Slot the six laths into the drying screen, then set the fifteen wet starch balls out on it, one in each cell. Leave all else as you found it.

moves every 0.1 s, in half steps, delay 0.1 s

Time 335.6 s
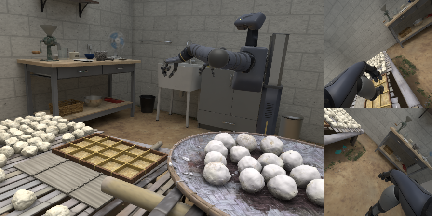C514 R598554772500600500407500537096t515488623i521606624m504606625r487607622l472604602e686550781 L511544633476597509590526465015t515469624i524438625m507438625r490460566l479461559e565511541

B511499537
R499498497 L500500496 B514499547
L499502497 B517500557
B519500566
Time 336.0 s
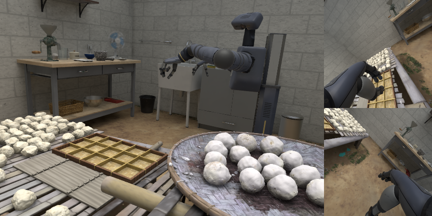C514 R581555767500600500404500527096t515488623i521606624m504606625r487607622l472604602e671550785 L509544620475597507593526474015t515469624i524438625m507438625r490460566l479461559e571511536

R498500499 B521500573
B523501580
L500500497 B525501586
R499500499 B527502590
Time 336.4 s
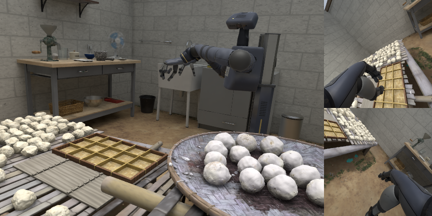C514 R551555754500600500400500508096t515488623i521606624m504606625r487607622l472604602e637550788 L509544595474597502596526492015t515469624i524438625m507438625r490460566l479461559e585511525

B527502592
B527502592
B526502589
B526502586
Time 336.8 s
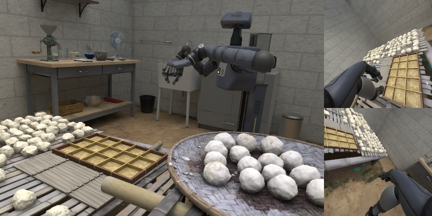C514 R519555729500600500401500484096t515488623i521606624m504606625r487607622l472604602e594549784 L516544566475597496595526516015t515469624i524438625m507438625r490460566l479461559e607511515

B524502581
B522502574
B520502566
B518502556
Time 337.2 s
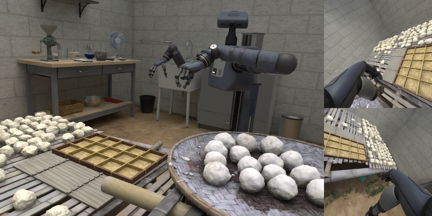C514 R496555701500600500407500463096t515488623i521606624m504606625r487607622l472604602e557549771 L528544541476597490590526536015t515469624i524438625m507438625r490460566l479461559e629511512

L501500502 B514501546
R501500502 L499500502 B511501534
R503498503 B507501522
B504501511
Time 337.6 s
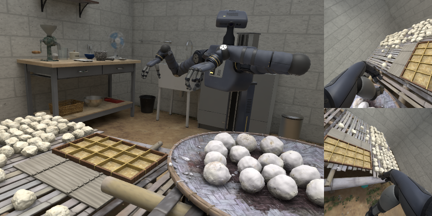C514 R485555684500600500412500452096t515488623i521606624m504606625r487607622l472604602e536549758 L537544529477597487585526547015t515469624i524438625m507438625r490460566l479461559e642511512

R503500504 L498498502
hold
hold
hold
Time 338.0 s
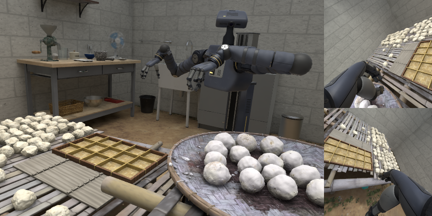C514 R485555682500600500413500451096t515488623i521606624m504606625r487607622l472604602e533550756 L538544528478597487584526548015t515469624i524438625m507438625r490460566l479461559e644511512

hold
hold
Li500498500 B500500500
Lt499511502i501485501m500493501r500500502
Lt496534501i500461497m500474501r499496520l501503507
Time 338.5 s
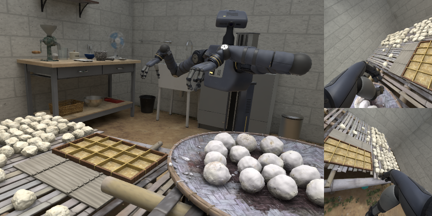C514 R485555683500600500413500451096t515488623i521606624m504606625r487607622l472604602e533550756 L538544528478597487584526547015t515469624i524438625m507438625r490460566l479461559e643511512

Lt500554491i499447489m499453495r496468545l498489534
Lt500554482i498448481m498444485r494429542l493451544
Lt501536482i497468484m497461485r497416518l490415517
Lt501517488i498485490r501439495l491427494
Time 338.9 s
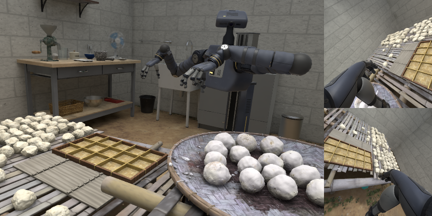C514 R485555682500600500413500451096t515488623i521606624m504606625r487607622l472604602e533550756 L538544528478597487584526548096t514518619i523385617m506394622r486432611l477451594e643511512

Lm499490493l496459479
Lt501503497r502491495l500488488
L500506498t500496504i500507506m500505505r500505505l503504504
L501524494t500489509i500512510m500511510r500511509l503505505
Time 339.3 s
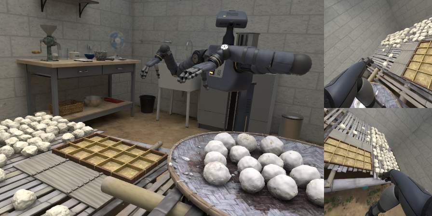C514 R485555682500600500413500451096t515488623i521606624m504606625r487607622l472604602e533550756 L538544528478597487584526548096t515535607i521370607m504371609r487371606l469377586e643511512

L503546485500498500500t500488509i500512510m500512510r500512509l502506506
L504572477502496500500t500494505i500501500m500500499r500505504l501503503
L504592469502494498500t500504497i500500499m500500499l500501501
L505608462502494498500t500503498i500503501m500502501r500501501l500501501
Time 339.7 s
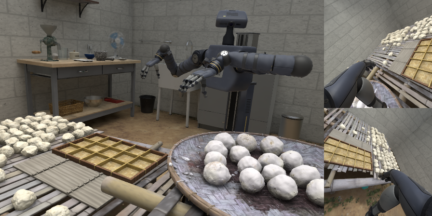C514 R485555682500600500413500451096t515488623i521606624m504606625r487607622l472604602e533550756 L538553525478597487583525549096t515525616i521381616m504381618r488382615l472385594e645514512

L511602449502492498500t500501499i500504503
L521566419502486498500t500498502
L535528396501482496500t500497502
L552506388503480495500t500496502i500501501
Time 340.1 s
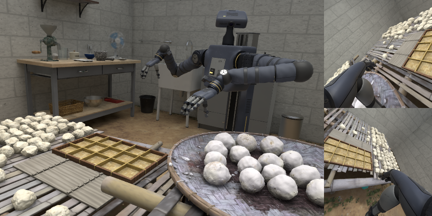C514 R485555682500600500413500451096t515488623i521606624m504606625r487607622l472604602e533550756 L541573513481597487580523555096t515527615i521383617m504383619r488383616l472386595e648518513

L565500394503480495500t500496501i500502501m500501501
L580500406503480495500t500500499i499500500m500500501
L593498419505480495500t500500501
L606498437505480495500i500499500
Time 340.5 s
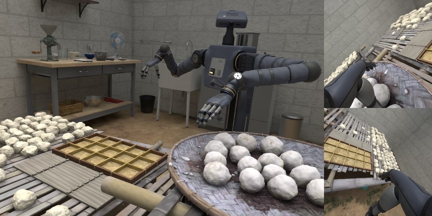C514 R485555682500600500413500451096t515488623i521606624m504606625r487607622l472604602e533550756 L555574490487598487572518567096t515523617i521385618m504384620r488383616l472386595e659518517

Re500500500 L616498456504480497500m500500499e578508548
L622500479504478497500t500499500e584512559
L622500499505480495500e582512566
L623500517505480495500
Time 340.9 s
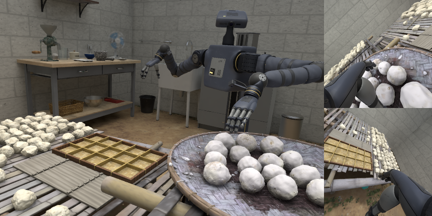C514 R485554682500600500413500451096t515488623i521606624m504606625r487607622l472604602e533550756 L580574480491599489561514578096t515523618i521383618m504384619r488383616l472386595e676519527

L618498535505480495500
L613500550507480495500
L605502558507480497500e565502598
L588506559506482497500e554504594
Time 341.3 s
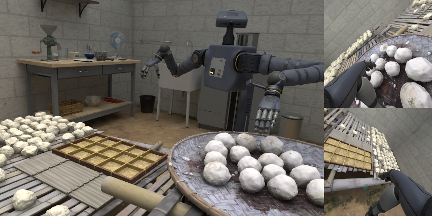C514 R485555682500600500413500451096t515488623i521606624m504606625r487607622l472604602e533550756 L606574486496600492549509587096t515522617i521384618m504383619r488383616l472386595e693519545

L569514552504486497500e537498576
L538526531e518498543
L515530513502498500500e505502515
L503520504e500502502
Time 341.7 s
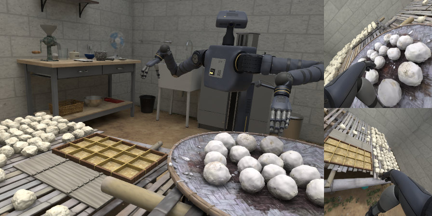C514 R485555683500600500413500451096t515488623i521606624m504606625r487607622l472604602e533550756 L621577497497600494540506591096t515522617i521384618m504383619r488383616l472386595e702519562

Le500502500
hold
hold
hold
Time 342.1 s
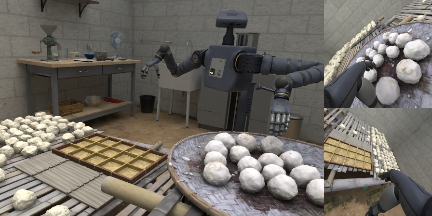C514 R485554683500600500413500451096t515488623i521606624m504606625r487607622l472604602e533550756 L621579498497600495540506591096t515522617i521384618m504383619r488383616l472386595e702520562

hold
L500528498t500494503i500507504m500505503r500506504l500506504
L499558496t500489506i500513507m500511506r500512506l500511508
L499576496i500513507m500511506r500513505l500510507
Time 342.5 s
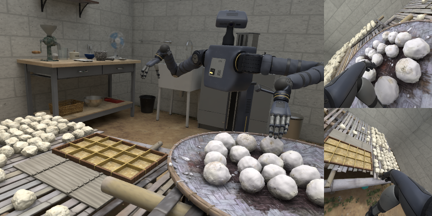C514 R485555683500600500413500451096t515488623i521606624m504606625r487607622l472604602e533550756 L621584497498600495540506591096t515520619i521387620m504386620r488386618l472390598e702520562

L500578498t500492504i500513504m500511504r500512502l500509506e492532487
L500562500t500488502i500511501m500511501r500511501l500509505e490532490
L500540500t500489501i500512500m500512500r500513500l500509504
L502522500t500497501i500511500m500512500r500513500l500509504
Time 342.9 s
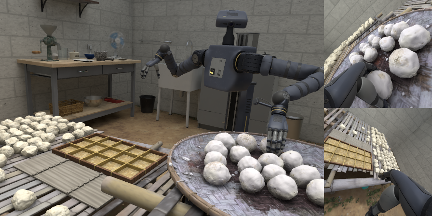C514 R485554683500600500413500451096t515488623i521606624m504606625r487607622l472604602e533550756 L621598497498600495540505591092t515509623i521404626m504401625r488402622l472402606e700526559

Lt500505499i500506500m500511500r500505500l501508503
Li500501500m500505500r500504500
Lm500501500
Lt500488503i500504500m500501500r500503500l500501500
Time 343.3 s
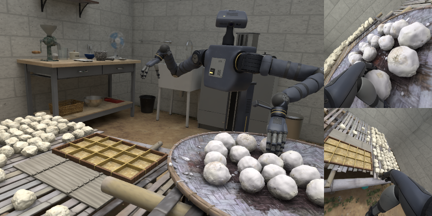C514 R485555683500600500413500451096t515488623i521606624m504606625r487607622l472604602e533550756 L621599497497600495540506591092t515514622i521408625m504407625r488411622l473411609e700527558

Lt500483504i500507501m500503500
Lt500480504i499508501m500504500
Li499508501r500503500
Ll500501500
